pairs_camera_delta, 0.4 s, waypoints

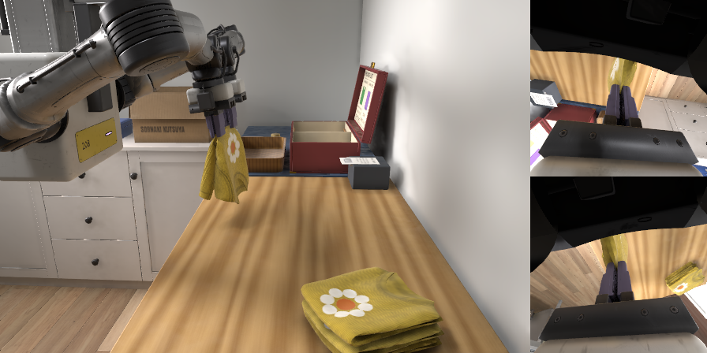R -110 -106 955, 15 95 28, 97 -9 -23, 3. L -89 -138 1054, 15 95 28, -97 9 23, 3. Base. Camera 427, -1 -95 -31

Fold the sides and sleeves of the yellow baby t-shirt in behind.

R: position x=-6 y=+1 z=+1 rotation rx=+0.1 ry=-0.2 rz=+0.7 grip=-3 | L: position x=-6 y=+1 z=+1 rotation rx=+0.1 ry=-0.2 rz=+0.7 grip=-3 | base forward=+0 left=+0 turn_left=+0.0
